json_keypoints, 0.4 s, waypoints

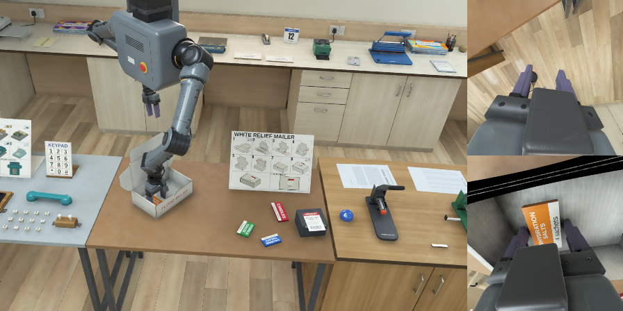R -138 -139 17, 0 0 -100, 99 13 0, 74. L 158 276 202, -4 -22 -97, -15 97 -21, 50. Base. Camera -983 -1461 1442, 58 56 -59, 72 -70 4
{"right": {"points": [-138.2, -139.5, 137.1, -185.0, -145.4, 17.1, -91.5, -133.3, 17.1]}, "left": {"points": [162.5, 302.9, 319.0, 153.1, 310.2, 194.6, 163.5, 242.6, 209.5]}, "base": [0.0, 0.0, 0.000]}

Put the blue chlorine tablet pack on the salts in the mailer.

{"right": {"points": [-132.4, -151.2, 213.7, -179.0, -158.1, 93.7, -85.9, -143.7, 93.6]}, "base": [-0.1, 0.0, 0.000]}
